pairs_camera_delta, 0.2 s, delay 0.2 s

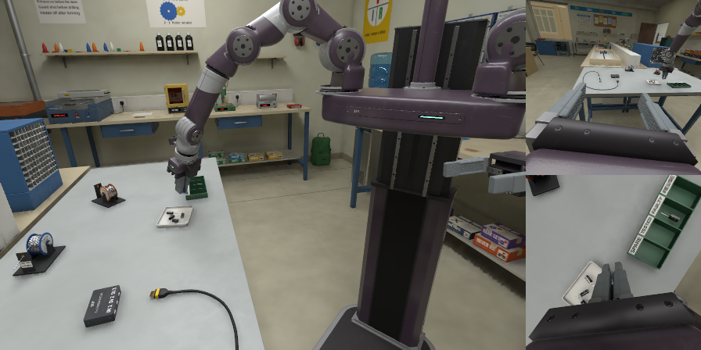R -273 44 949, -27 78 56, 61 -31 73, 9. L 369 2 500, -99 12 -5, -8 -25 97, 94. Base. Camera 444, -3 -93 -36

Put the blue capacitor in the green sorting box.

R: position x=-3 y=-21 z=+65 rotation rx=-0.7 ry=-15.8 rz=-6.1 grip=-1 | L: position x=+0 y=+0 z=+0 | base forward=+0 left=+0 turn_left=+0.0
